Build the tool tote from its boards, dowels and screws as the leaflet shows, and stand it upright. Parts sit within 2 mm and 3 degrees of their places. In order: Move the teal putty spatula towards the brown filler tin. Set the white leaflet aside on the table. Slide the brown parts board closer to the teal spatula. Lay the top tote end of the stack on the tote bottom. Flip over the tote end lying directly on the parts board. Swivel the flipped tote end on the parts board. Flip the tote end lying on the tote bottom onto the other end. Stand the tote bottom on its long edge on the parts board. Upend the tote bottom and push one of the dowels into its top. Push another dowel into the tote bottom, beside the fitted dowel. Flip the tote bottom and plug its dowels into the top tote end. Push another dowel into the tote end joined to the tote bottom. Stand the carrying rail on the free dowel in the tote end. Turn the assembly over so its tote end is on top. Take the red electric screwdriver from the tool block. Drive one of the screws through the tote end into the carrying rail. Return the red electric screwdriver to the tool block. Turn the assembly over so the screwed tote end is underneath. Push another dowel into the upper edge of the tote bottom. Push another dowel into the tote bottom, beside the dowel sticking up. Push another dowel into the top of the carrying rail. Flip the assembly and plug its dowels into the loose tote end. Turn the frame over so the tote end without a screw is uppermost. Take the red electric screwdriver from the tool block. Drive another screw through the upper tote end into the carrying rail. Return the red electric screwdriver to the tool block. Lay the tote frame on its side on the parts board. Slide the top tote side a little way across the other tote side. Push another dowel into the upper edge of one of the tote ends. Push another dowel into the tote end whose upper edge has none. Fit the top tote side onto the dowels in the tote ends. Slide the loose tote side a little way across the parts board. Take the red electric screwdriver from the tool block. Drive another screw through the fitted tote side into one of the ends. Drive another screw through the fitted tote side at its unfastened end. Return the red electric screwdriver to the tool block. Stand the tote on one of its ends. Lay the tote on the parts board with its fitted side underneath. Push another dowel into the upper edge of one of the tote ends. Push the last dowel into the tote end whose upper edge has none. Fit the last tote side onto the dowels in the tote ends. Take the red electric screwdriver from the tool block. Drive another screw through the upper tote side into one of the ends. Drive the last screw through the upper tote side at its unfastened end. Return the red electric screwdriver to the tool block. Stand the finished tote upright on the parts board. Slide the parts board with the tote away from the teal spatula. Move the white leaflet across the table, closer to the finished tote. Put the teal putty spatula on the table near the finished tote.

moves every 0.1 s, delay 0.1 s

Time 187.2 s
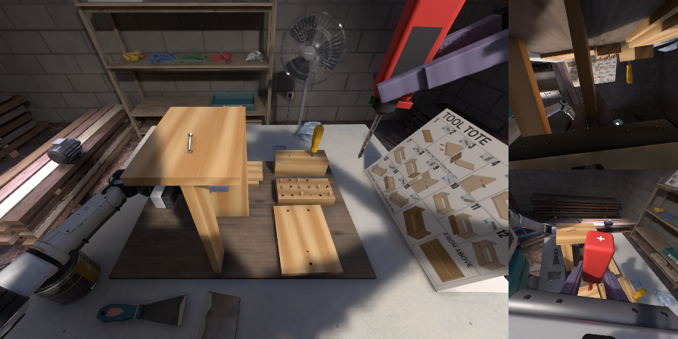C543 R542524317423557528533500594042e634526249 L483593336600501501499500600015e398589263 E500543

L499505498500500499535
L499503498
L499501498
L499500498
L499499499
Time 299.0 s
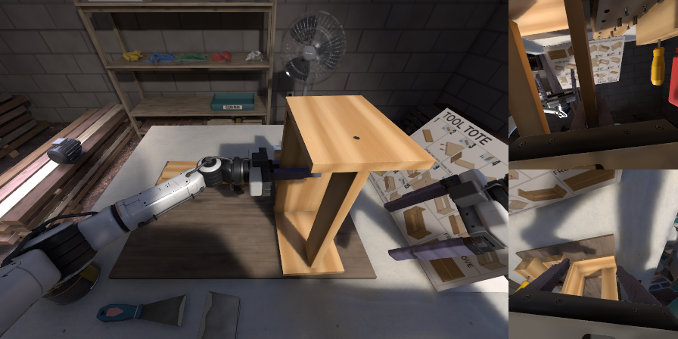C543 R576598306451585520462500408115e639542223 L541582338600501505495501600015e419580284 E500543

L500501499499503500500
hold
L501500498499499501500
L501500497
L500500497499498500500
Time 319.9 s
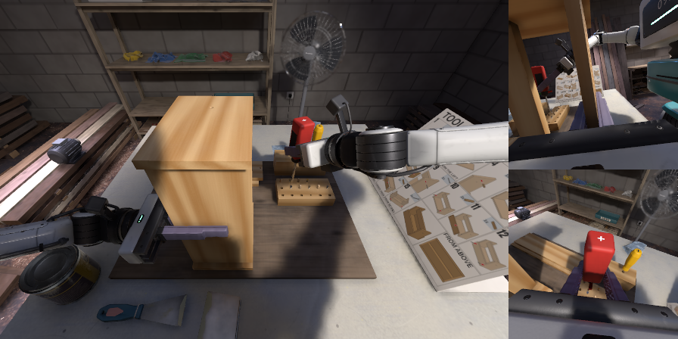C543 R529583360472557577594499534042e612518279 L488584300600499500500500400015e371551255 E500543

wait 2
R500502500
R500505500
R500509501
R500511501499500500500
R500510500
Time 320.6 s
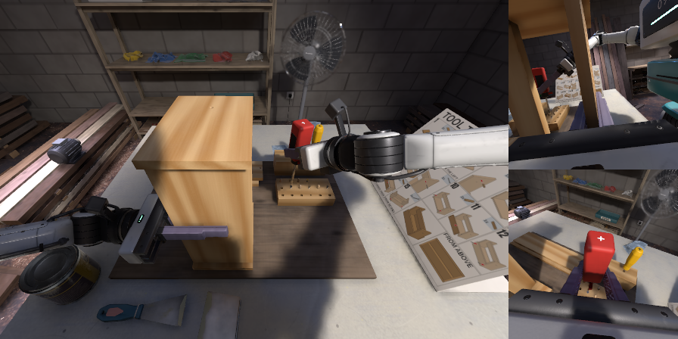C543 R529585360472557577594499534042e612520280 L488584300600499500500500400015e371551255 E500543

R500507500
R500506500
R501507500
R501508500
hold
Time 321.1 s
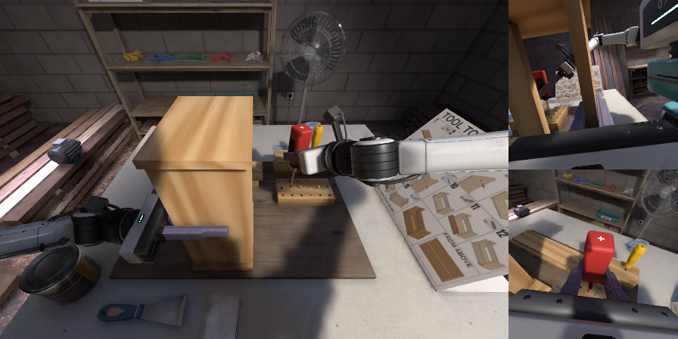C543 R529588360472557577594499535042e612522281 L488584300600498500500500400015e371551256 E500543

R501505500
R501499500499500500500
R500494500e498492499
R499488501
R499485500
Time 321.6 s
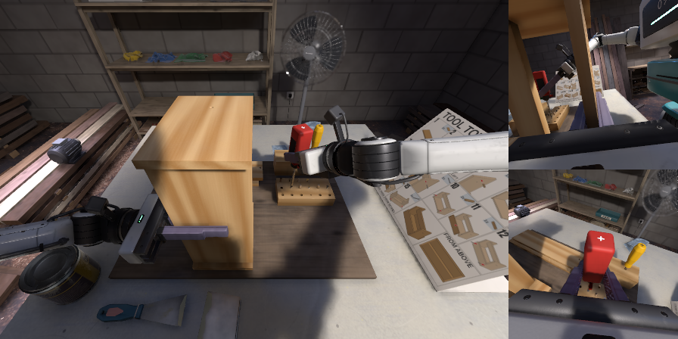C543 R529587360472557577594500534042e612521280 L488584300600498500500500400015e371551255 E500543

R500484500
R501484500
R500485500
R499485501 L499506500
R500486500
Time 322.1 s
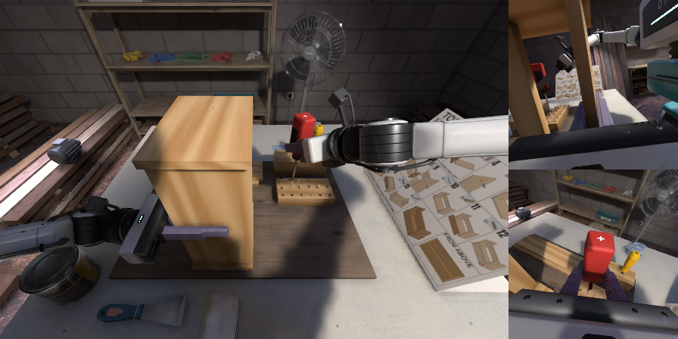C543 R529579360472558577594500535042e613516278 L488584300600498500500500400015e371551255 E500543

R500489500e499491497
R500493500
hold
hold
hold
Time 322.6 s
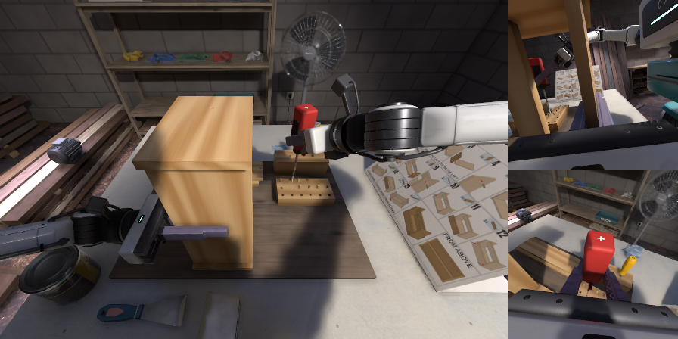C543 R529575360472557577594500535042e612513277 L488584300600498500500500400015e371551255 E500543

hold
hold
R497492499502499499500
R493482498504497497500
R487468497506496495500
R483457496509495494500e491477496
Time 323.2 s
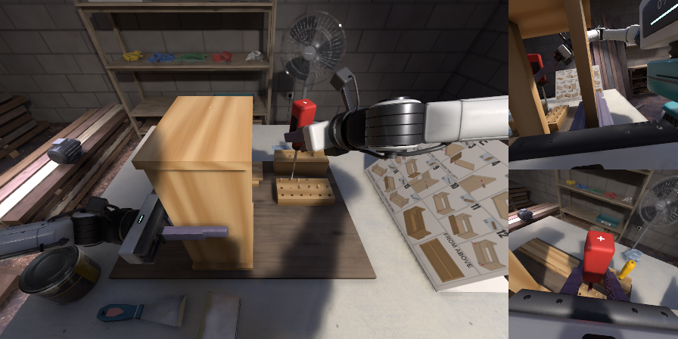C543 R527569360471555578593495537042e612512276 L488584300600498500500500400015e371551255 E500543

R481452494510493493500e491474493
R480452494510493492500e490475493
R480451495510493492500e489476493
R480451495510493493500e489478492
R480451494510493493500e490478490
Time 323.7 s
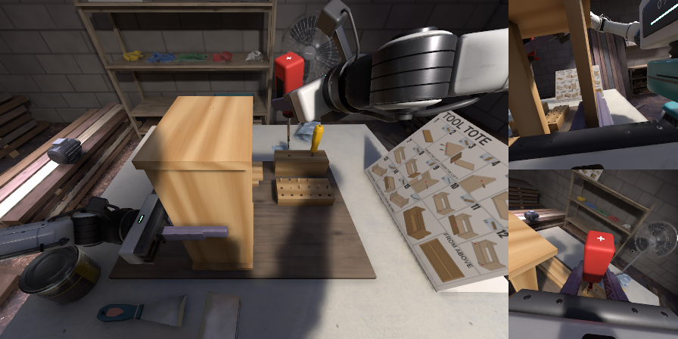C543 R516543357468544584585475546042e607499273 L488585300600498500500500400015e371551255 E500543

R480451494511493493500e489479490
R480451494511493493500e489479489
R480452494510494493500e489481489
R478454493506494495500e487482489
R477457491503495497500e487482490 Le501500503
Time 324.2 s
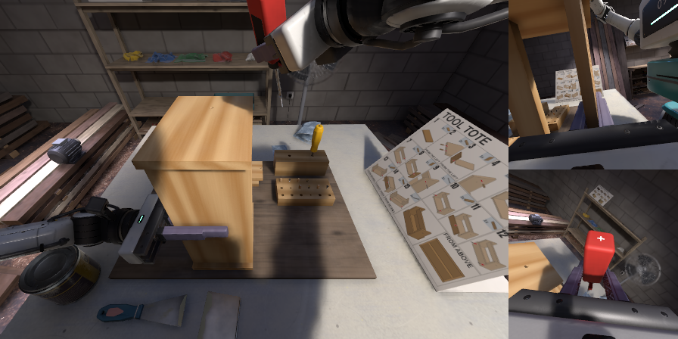C543 R505516353463533587574455549042e601487268 L488584300600498500500500400015e371551255 E500543

R475461488498496501500e485483491
R474466486493497504500
R471470484487498507500
R470474482482499509500
R469479481480499510500
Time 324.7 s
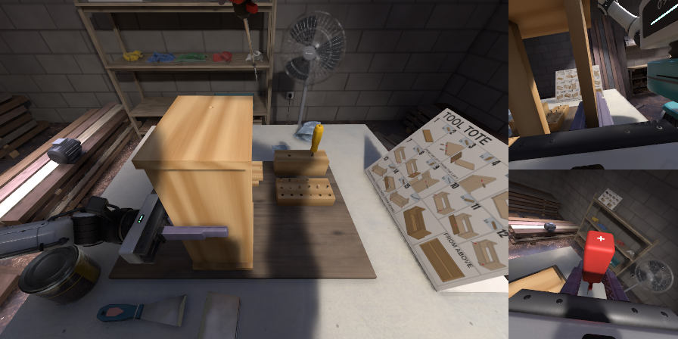C543 R490497345455542579573467559042e591478264 L488584300600498500500500400015e371550255 E500543

R471484481480499511500
R477491484484500509500
R484498488489500507500
R491506494494500504500
R497511498497500502500
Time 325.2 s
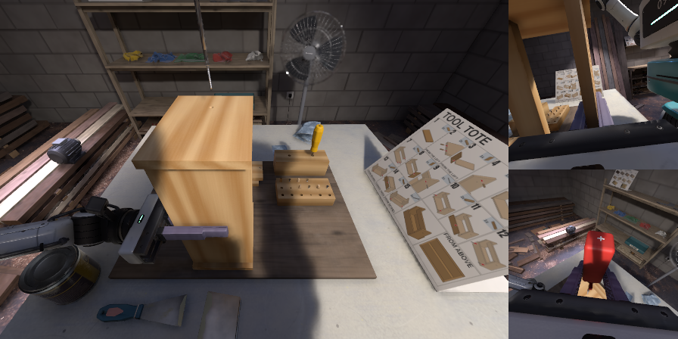C543 R478492336447556563576498565042e581477268 L488584300600498500500500400015e371550256 E500543

R499511500
R501507500
hold
hold
hold
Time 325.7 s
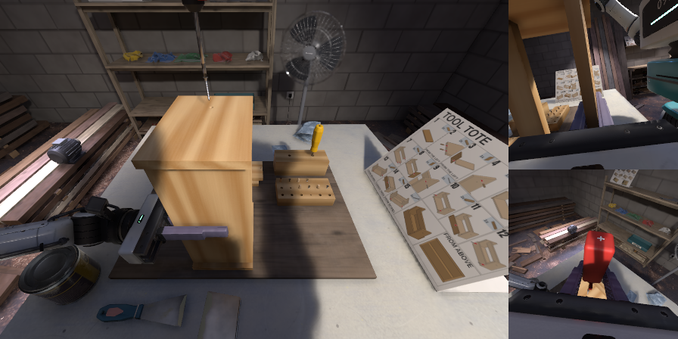C543 R478496336447557562576500565042e582478269 L488584300600498500500500400015e371550255 E500543

hold
hold
hold
hold
hold
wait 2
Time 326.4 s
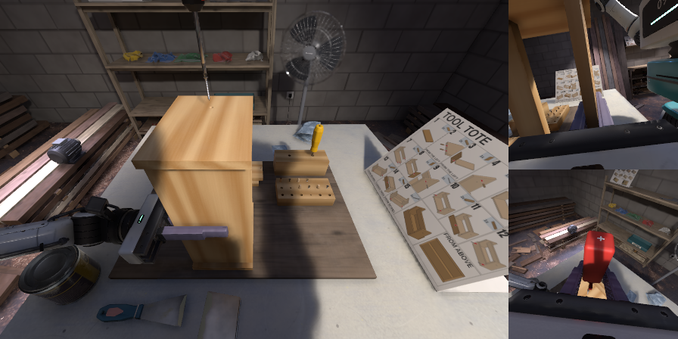C543 R478496336447557562576499565042e582478269 L488584300600498500500500400015e371550255 E500543

R499499499
hold
hold
hold
hold
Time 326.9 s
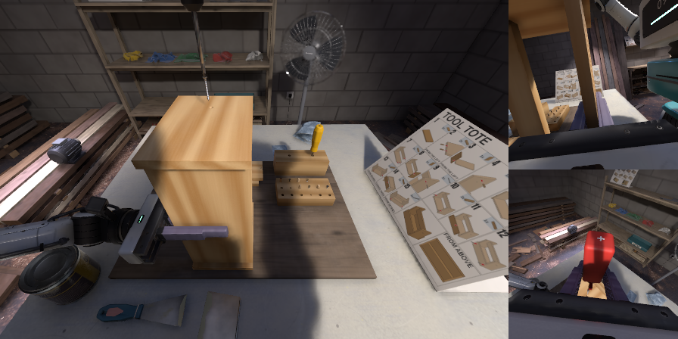C543 R477496336447557562576499565042e581478269 L488584300600498500500500400015e371550255 E500543

hold
R501500500
R501501499
R502503498
R502503498499500499500
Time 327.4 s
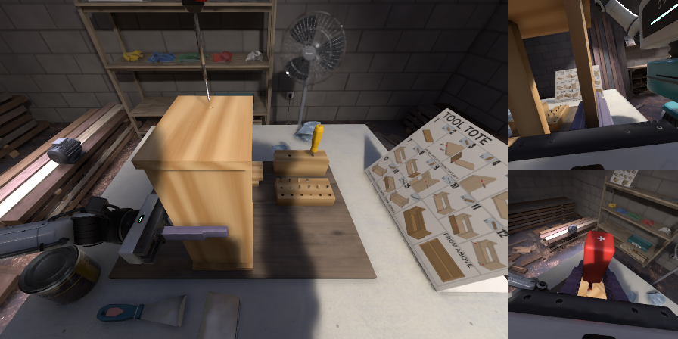C543 R478497336447557562576499565042e582478269 L488584300600498500500500400015e371550255 E500543

R502504499
R500505499500500500500
R500505500
R500505500
R500505500
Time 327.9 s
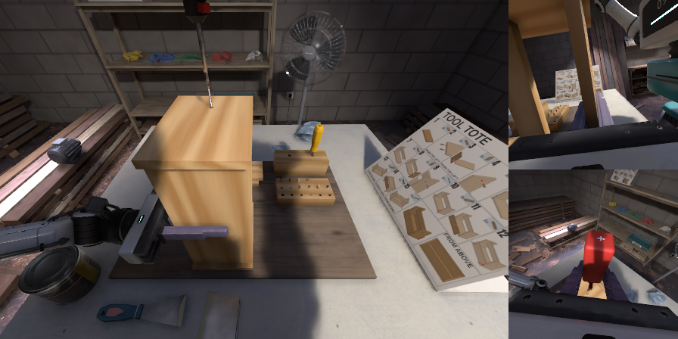C543 R478500335447558562576499565042e583478269 L488584300600498500500500400015e371550255 E500543

R500505500e501498498
R501505500
R501505500
R500505500
R500505500
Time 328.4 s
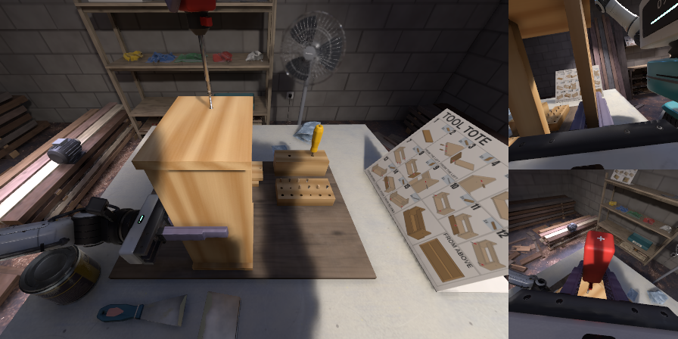C543 R478503335447558562576499565042e584478269 L488585300600498500500500400015e371550256 E500543

R500505500
R500505500
R500507500
R500509501
R500500501499500500500 L500499500500500500500
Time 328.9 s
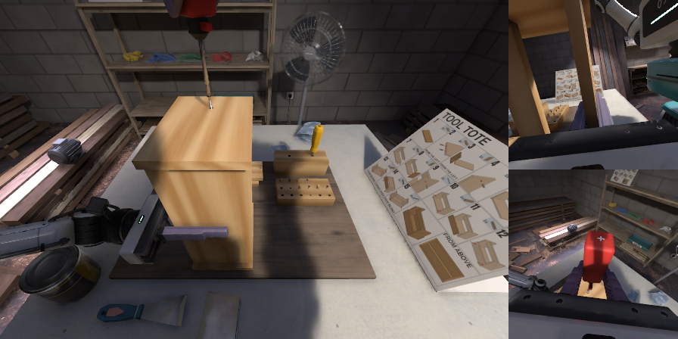C543 R478504335446556563576499565042e584478269 L488585300600498500500500400015e371551256 E500543

R500500501499500499500
hold
hold
hold
hold
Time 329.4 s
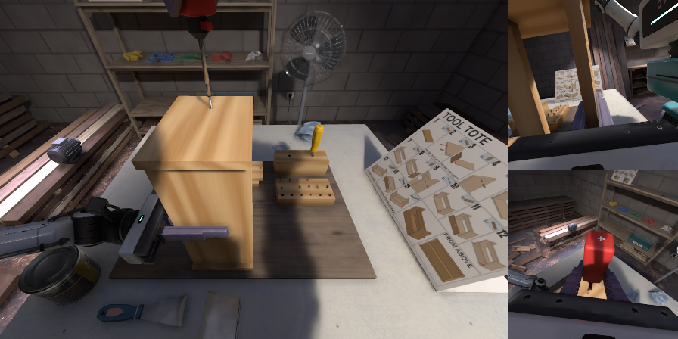C543 R478504335447557562575499566042e584478269 L488585300600498500500500400015e371550255 E500543

hold
hold
R500502500500501500500
R500505500
R500508500
